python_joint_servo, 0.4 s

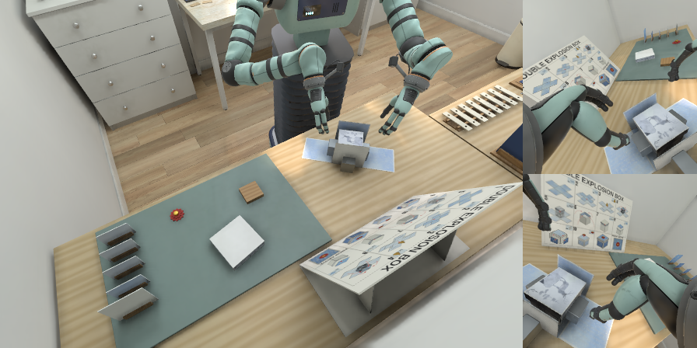R joints 51 36 -39 111 56 -109 123, 550 -99 135, 18 33 -93, 92 -40 4, 55, tips 13 6 105, 18 73 105, 3 74 105. L joints 58 19 -15 79 75 -94 45, 616 50 166, -12 -36 -93, -92 40 -3, 56, tips 12 -5 104, 18 -73 105, 3 -73 105. Torso joints 240. Base. Camera 1158 -360 740, -60 4 -80, 15 99 -7
right.servo_j([0.886, 0.623, -0.677, 1.945, 0.983, -1.895, 2.144])
right.gripper.move(0.055)
right.move_thumb(0.013, 0.006, 0.105)
right.move_index(0.018, 0.073, 0.105)
right.move_middle(0.003, 0.074, 0.105)
left.servo_j([1.016, 0.329, -0.254, 1.379, 1.315, -1.637, 0.777])
left.gripper.move(0.056)
left.move_thumb(0.012, -0.005, 0.104)
left.move_index(0.018, -0.073, 0.105)
left.move_middle(0.003, -0.073, 0.105)
torso.move(0.240)
base.move(0.000, 0.000, 0.000)

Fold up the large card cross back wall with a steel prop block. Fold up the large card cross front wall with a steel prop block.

right.servo_j([0.876, 0.617, -0.687, 1.938, 0.959, -1.877, 2.139])
right.gripper.move(0.056)
right.move_thumb(0.013, 0.005, 0.105)
left.servo_j([0.992, 0.326, -0.257, 1.376, 1.299, -1.609, 0.752])
